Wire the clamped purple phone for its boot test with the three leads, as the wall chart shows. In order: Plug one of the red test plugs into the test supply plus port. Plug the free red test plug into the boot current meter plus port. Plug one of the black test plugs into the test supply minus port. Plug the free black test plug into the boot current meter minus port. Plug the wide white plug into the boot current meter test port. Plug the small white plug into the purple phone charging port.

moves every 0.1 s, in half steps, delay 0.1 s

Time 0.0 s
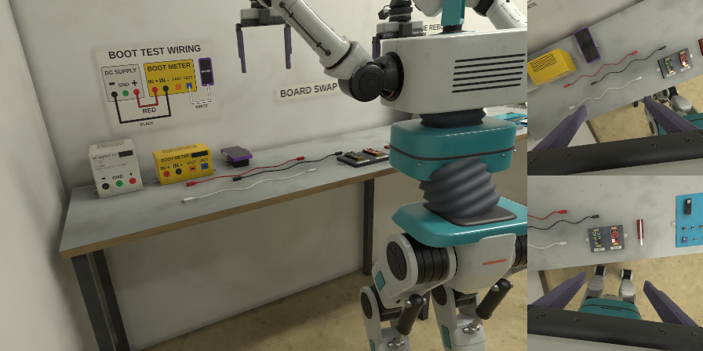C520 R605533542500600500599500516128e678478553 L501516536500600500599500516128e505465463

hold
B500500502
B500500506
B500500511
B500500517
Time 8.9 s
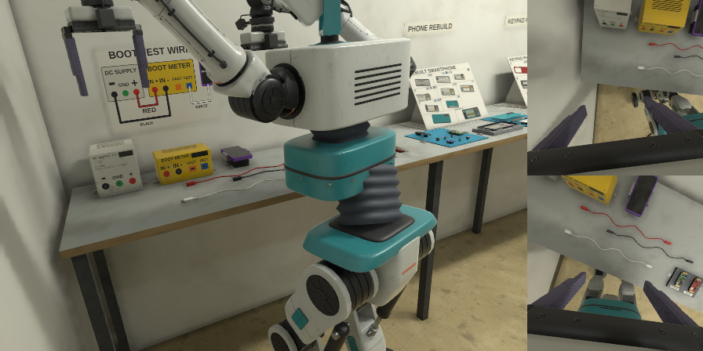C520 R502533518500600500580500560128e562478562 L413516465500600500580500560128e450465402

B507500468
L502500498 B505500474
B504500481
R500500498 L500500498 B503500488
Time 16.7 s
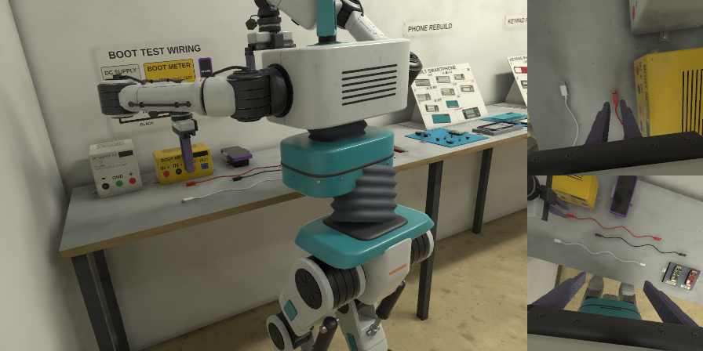C520 R506533525500600500585500553128e569478563 L430594532500600499456500590022e415521460

L500550500
L500536500
L500520502
L500510500
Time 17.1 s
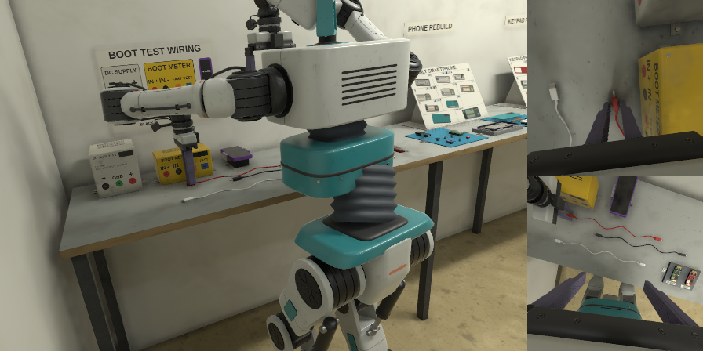C520 R506533525500600500585500553128e569478563 L430603532500600499456501590022e415525460

hold
L500500500
L500498500500500500478
hold
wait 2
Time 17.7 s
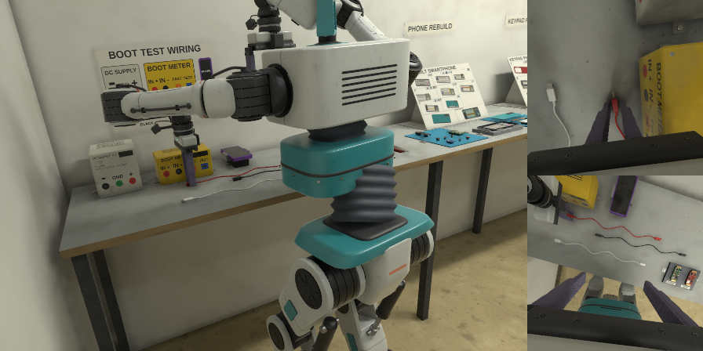C520 R506533525500600500585500553128e569478563 L430604532500600499456501590022e415525460

hold
hold
hold
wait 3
L496472499500502500500
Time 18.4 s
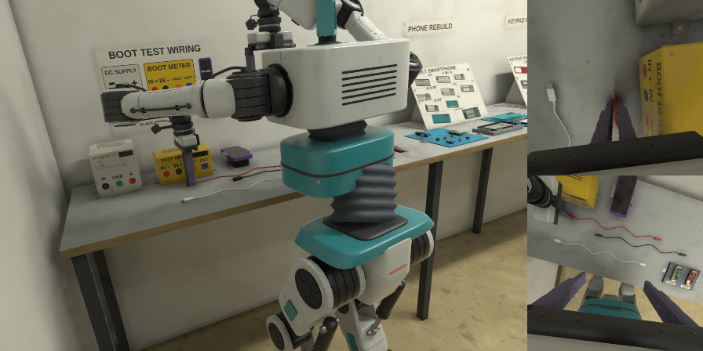C520 R506533525500600500585500553128e569478563 L430604532500600499456500590011e415525460

L491444496500510500500
L479446489500526500500
L467464482500540500500
L459478477500550500500e495484470
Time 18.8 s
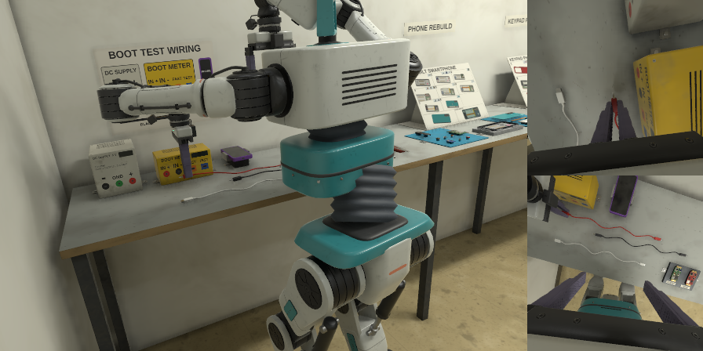C520 R506533525500600500585500553128e569478563 L427594531500600500469500595011e414522456

L455486476500558500500
L451488475500560500500
L446492472498560500500
L444494473498560500500
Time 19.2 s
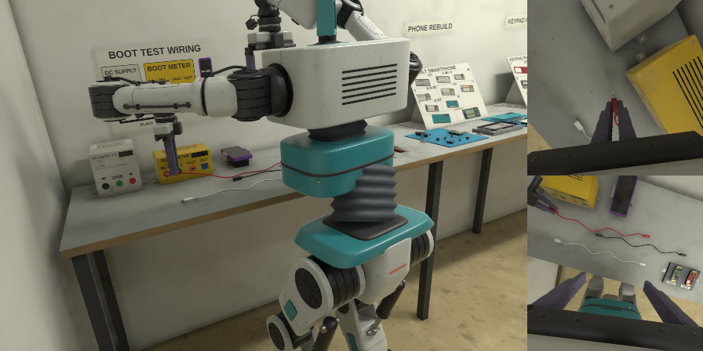C520 R506533525500600500585500553128e569478563 L418591526500600500507500600011e413520451

L444496475498562500500
L443498477500562500500
L441502478500560502500
L444504481500560502500
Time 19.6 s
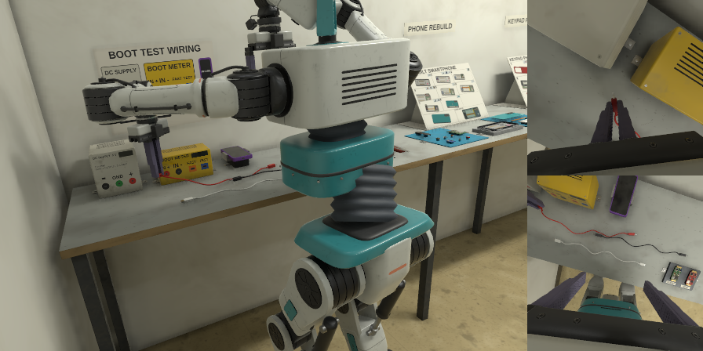C520 R506533525500600500585500553128e569478563 L404590520501600500556500583011e412521445

L449504486500560502500e500498494
L454508491500554500500e500494502
L455512495498546500500e500500510
L460518504499532502500
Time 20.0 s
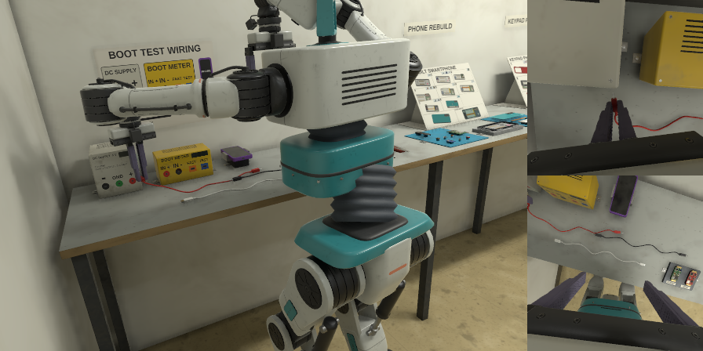C520 R506533525500600500585500553128e569478563 L392592517501600500586500552011e412521445

L468524510500518502500
L482516509500508502500
hold
hold
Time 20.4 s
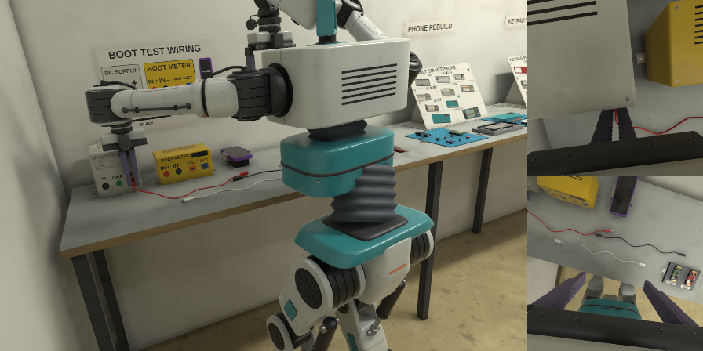C520 R506533525500600500585500553128e569478563 L387596518500600499591501541011e412522448

hold
L497498503502500500500
L496498507
L494500510502500500500
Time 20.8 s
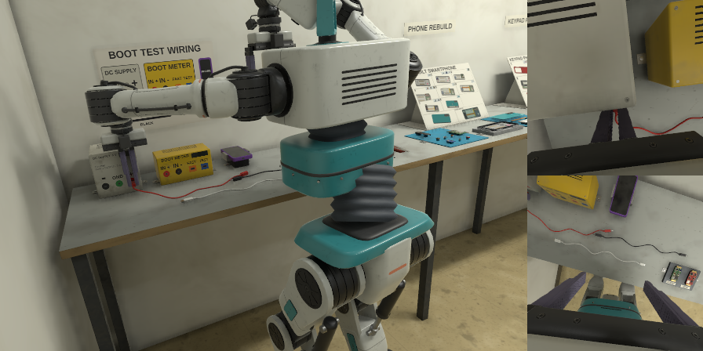C520 R506533525500600500585500553128e569478563 L386595519500600500591500541011e413522448

L495500512
L494500516
L491500521502500501500
L488500526503500503500
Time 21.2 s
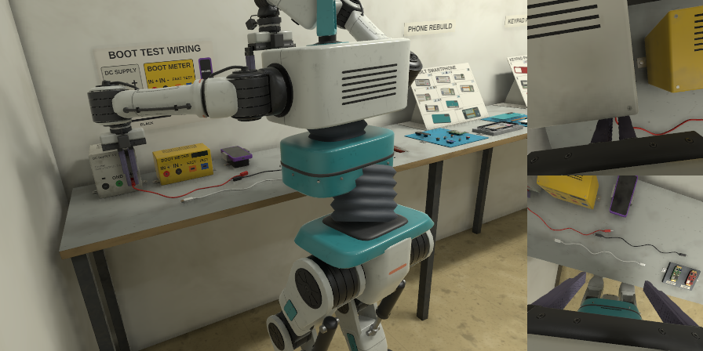C520 R506533525500600500585500553128e569478563 L386595521500600500591499540011e413522451

L488500526
L487500524505500503500
hold
hold
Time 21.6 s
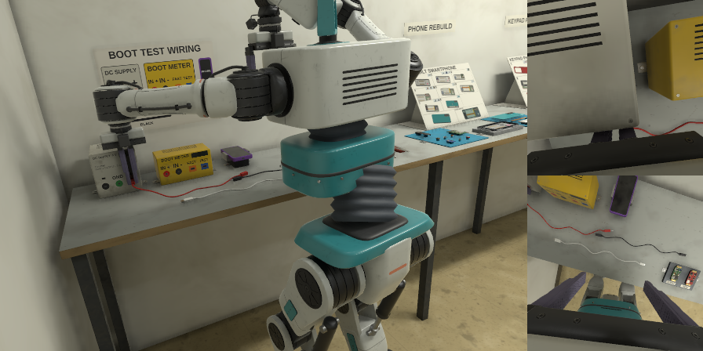C520 R506533524500600500585500553128e569478563 L384595523500600500592500540011e414523455

L495500505
L500500498503500503500
L501500498
L501498498
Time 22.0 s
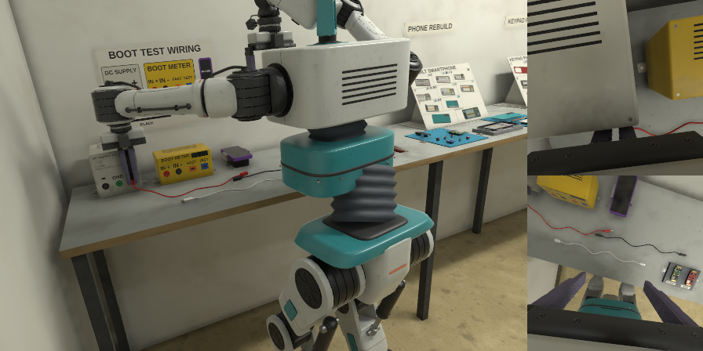C520 R506533525500600500585500553128e569478563 L384596523499600501592500540011e413523453

hold
hold
L500498500500500498511
hold
hold
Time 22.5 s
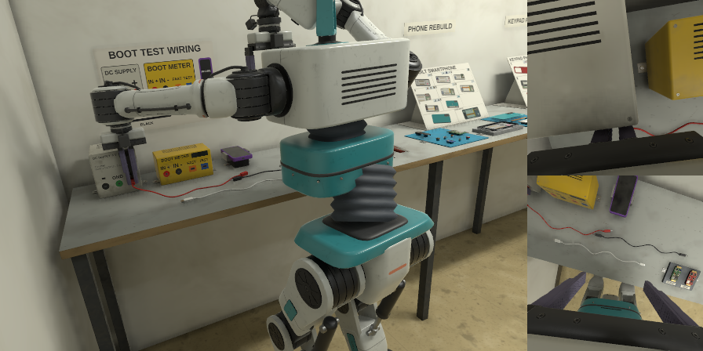C520 R506533525500600500585500553128e569478563 L384596523499600501592500540011e413523453

hold
hold
hold
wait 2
L501482498
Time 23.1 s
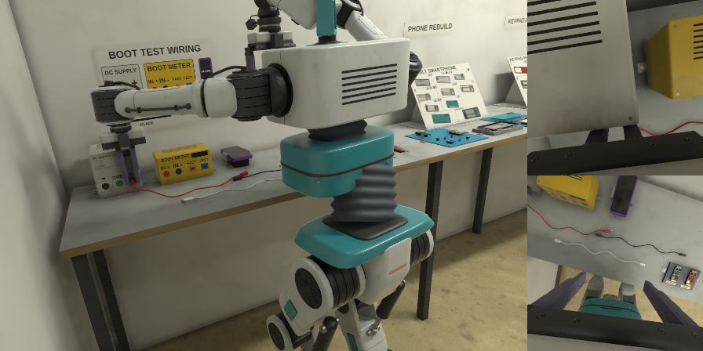C520 R506533525500600500585500553128e569478563 L384595523500600501592500540022e413523453

L506464492
L531460482500506500500
L556470478500516500496
L566482494500530500500e498488476
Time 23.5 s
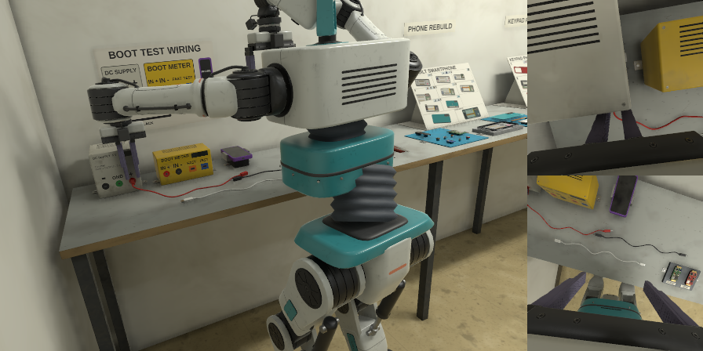C520 R506533525500600500585500553128e569478563 L389589520499600501593500537022e412520447

L573494513500542498500e500488500
L592498529500546498500
L608500537500546500500
L613500540498544500500
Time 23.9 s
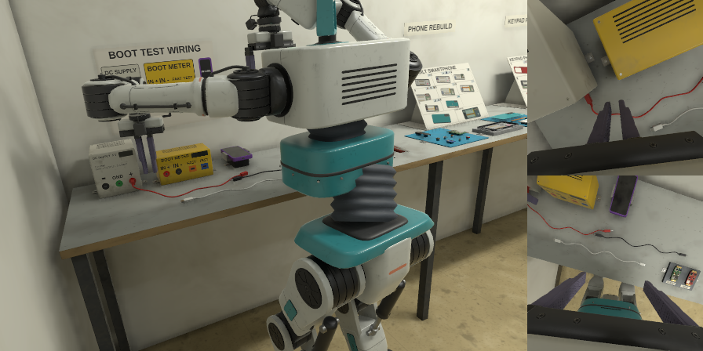C520 R506533525500600500585500553128e569478563 L405587523500600501599500511018e412519447

L613500540498544499500
L611500540500544498500
L606500537500546498500e515492558
L595502534500548498500
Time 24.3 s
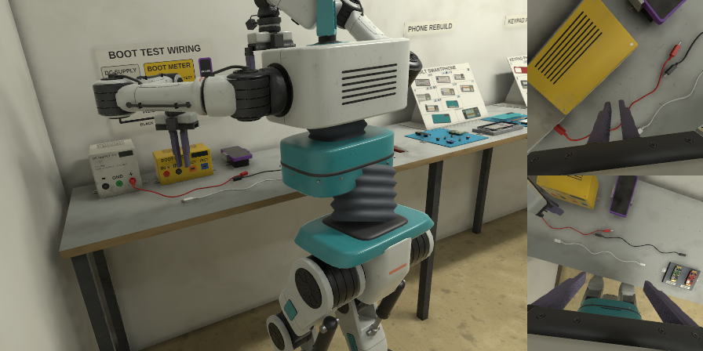C520 R506533525500600500585500553128e569478563 L433587533499600501596501472018e415518461

L588502532500548498500
L595506534500542500500
L606510537500534500500
L604512536500528498500
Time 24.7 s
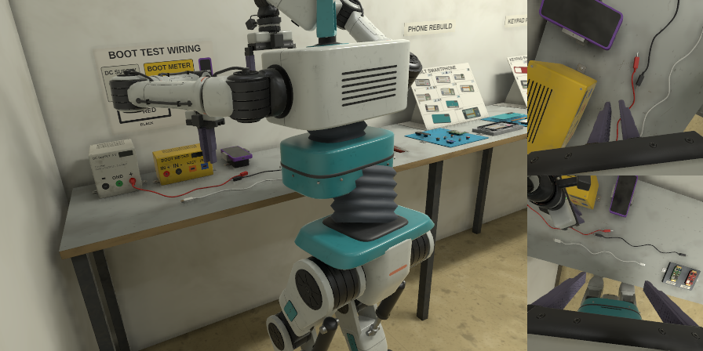C520 R506533525500600500585500553128e569478563 L451588539499600500583501444018e419519471

L591512533501524498500e536500561
L570512526502520500500
L549508516502516500500
L525506508500510498500
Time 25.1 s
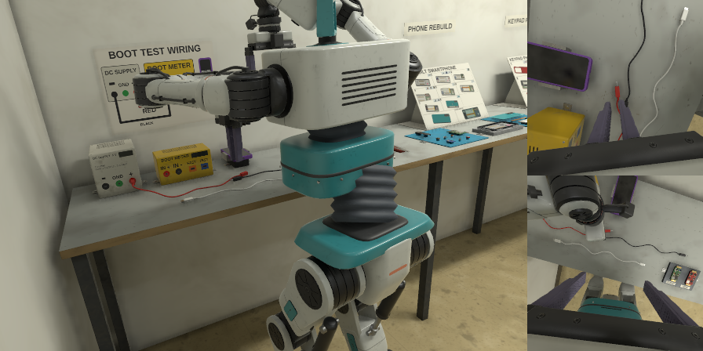C520 R506533525500600500585500553128e569478563 L471590546499600500570500429018e427519485

hold
hold
hold
L500520498
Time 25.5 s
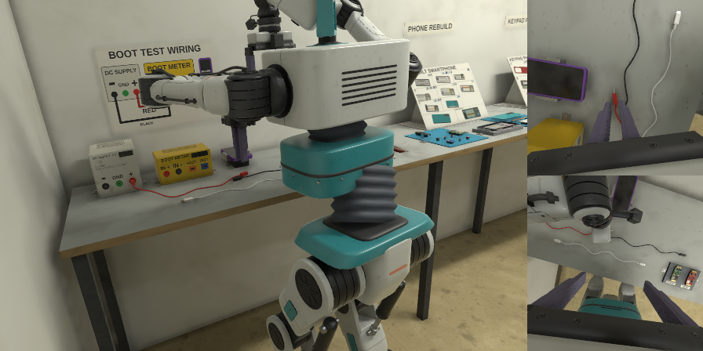C520 R506533525500600500585500553128e569478563 L474591547500600500567500426018e428520488

L498540499
L498548499
L498546499
L498534500502498501500
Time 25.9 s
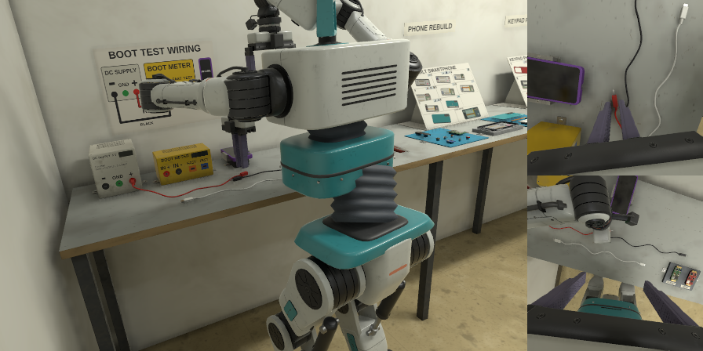C520 R506533525500600500585500553128e569478563 L474599547500600500567500426018e428525487

L500520500
L500508500500500500500
hold
L500500500
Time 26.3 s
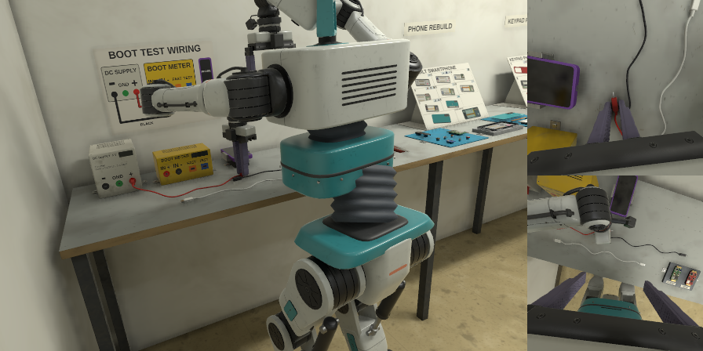C520 R506533525500600500585500553128e569478563 L474603547500600500568500426018e428526487

L500500500500500500482
hold
hold
hold
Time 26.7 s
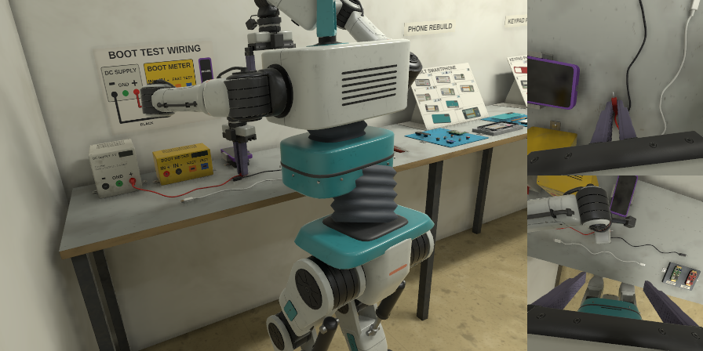C520 R506533525500600500585500553128e569478563 L474603547500600500568500426011e428526487

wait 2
L498472499500498500500
L491446496500492500500
L470446489500480500500e482470478
L452462481500466500500e477474467
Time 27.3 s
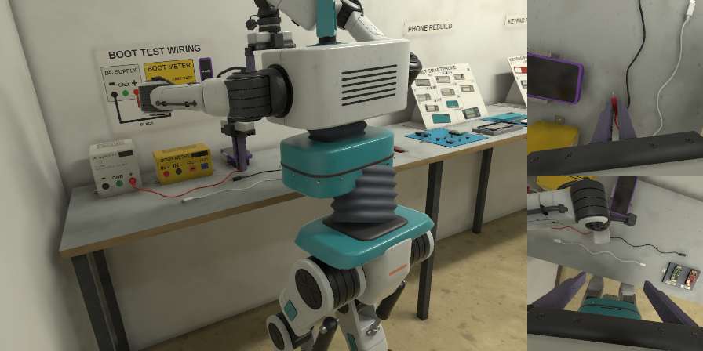C520 R506533525500600500585500553128e569478563 L472596546500600501571501430011e426522485

L428474475500454500500
L409484467500446498500
L402488465500442498500
L402492465498442500500
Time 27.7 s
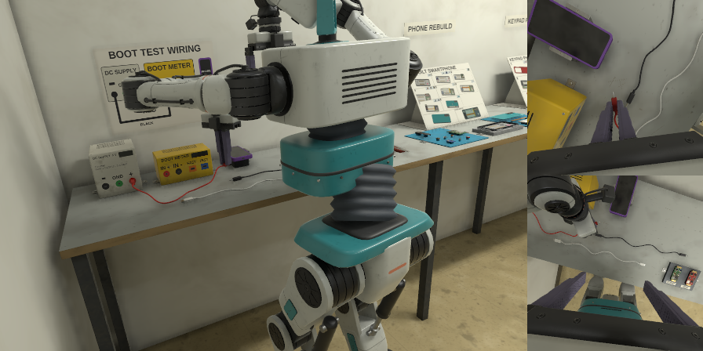C520 R506533525500600500585500553128e569478563 L455590540501600501592500461011e418520471

Re500500498 L399494466499444502500e478494437
L396498464500442502500e480496435
L398504464500442500500e485498440
L405508466498444500500
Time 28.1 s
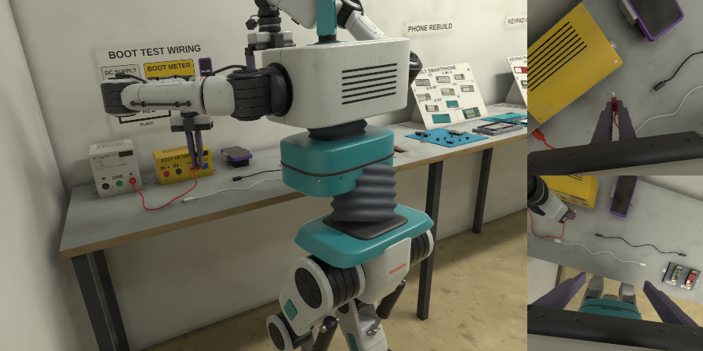C520 R506533525500600500585500553128e569477563 L435589533500600501600500499011e415520460

L422508478498454500500
L437512489500464500500
L452520500500476502500
L468522510500488502500
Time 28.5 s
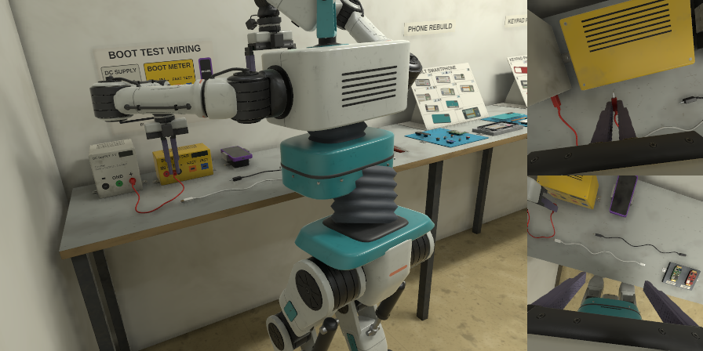C520 R506533525500600500585500553128e569478563 L416592528501600500593499537011e413521453

L484516510
L495506503
hold
L500498498500498500500
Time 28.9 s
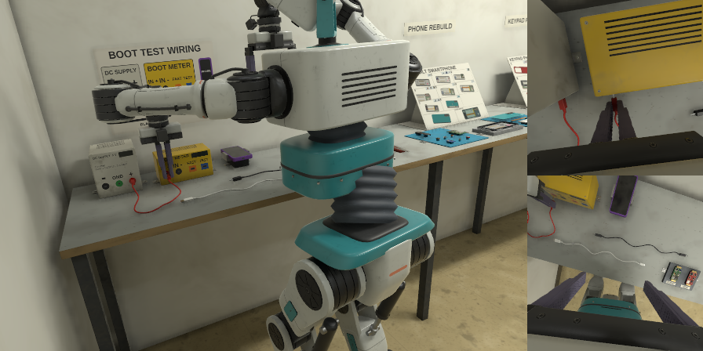C520 R506533525500600500585500553128e569478563 L413595529500600500592500540011e413522454

hold
L500500500500500500500
L500500502
L499500504
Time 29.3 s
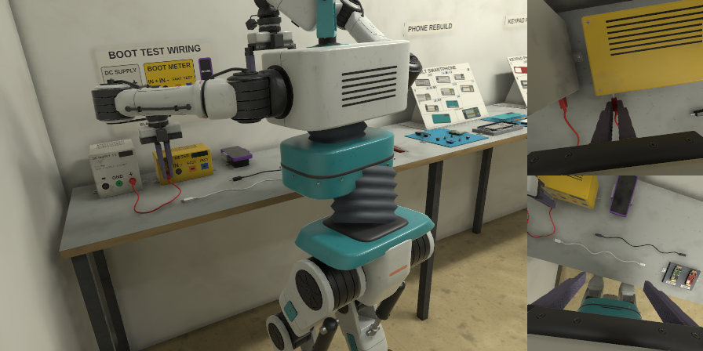C520 R506533525500600500585500553128e569478563 L412595529500600500592500540011e413522454

L498500509502500501500
L497500511
L495500514
L492500516
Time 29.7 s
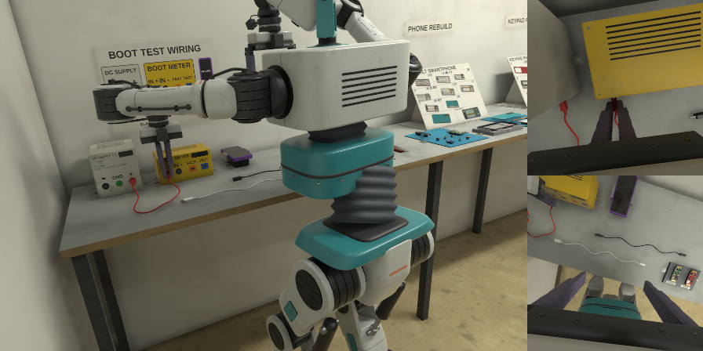C520 R506533525500600500585500553128e569478563 L412595531499600501591500540011e414522456

L491500521
L490500525504500501500
L488500528
hold
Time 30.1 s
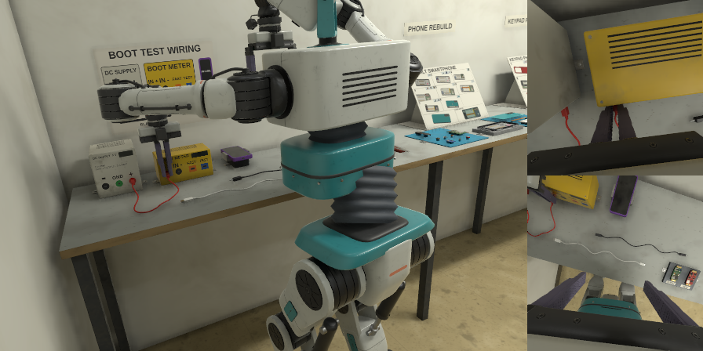C520 R506533524500600500585500553128e569478563 L410595534500600501591500540011e415522459

hold
L498500507
L502500500505500503500
L501500498502500501500
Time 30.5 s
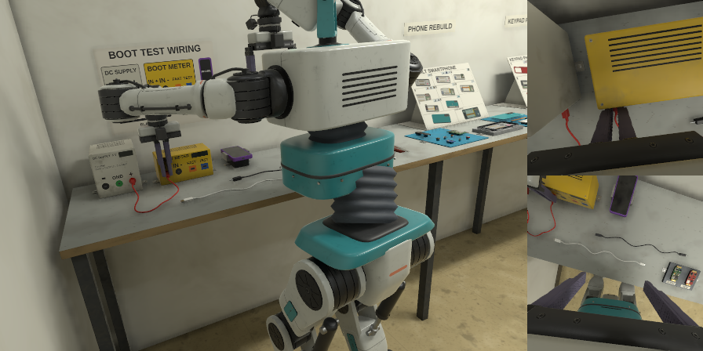C520 R506533525500600500585500553128e569478563 L410595534499600501591500541011e414522458

hold
hold
L502500500500502498511
L500500502
L500500502500500500500
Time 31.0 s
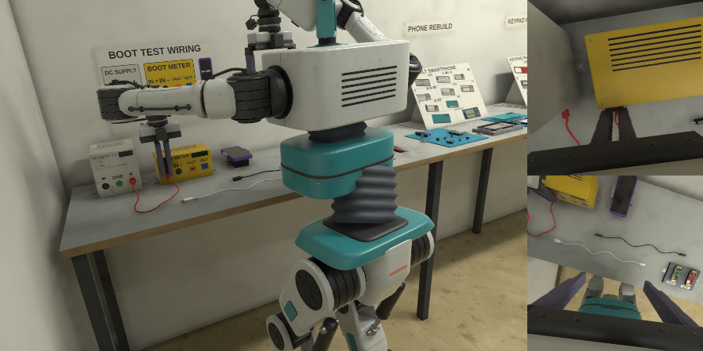C520 R506533525500600500585500552128e569478563 L410595534500600502592500540011e414523458

hold
hold
hold
hold
L501480496
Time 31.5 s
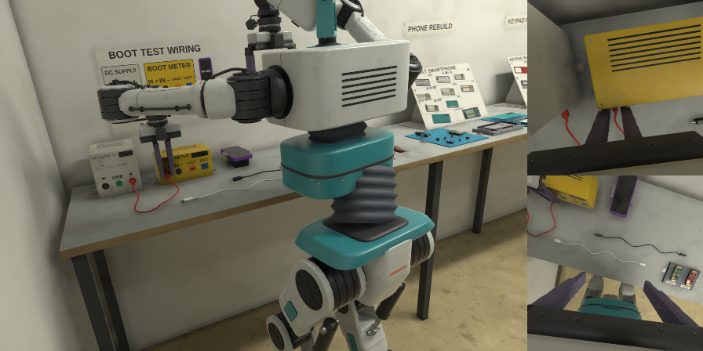C520 R506533525500600500585500553128e569478563 L410595534500600502592500540022e414523458

L508462490500498500500e498480490
L536460479500490500500e496474476
L561470470500478500500e495484470
L557484480498460500500e498494484
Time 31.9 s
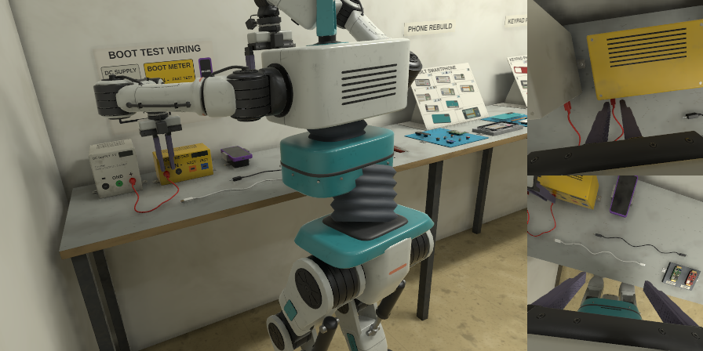C520 R506533525500600500585500553128e569478563 L416588531499600502589500545022e413519454

L546494495498444499500
L553500507499436496500
L565500511500436498500
L573502511500436498500
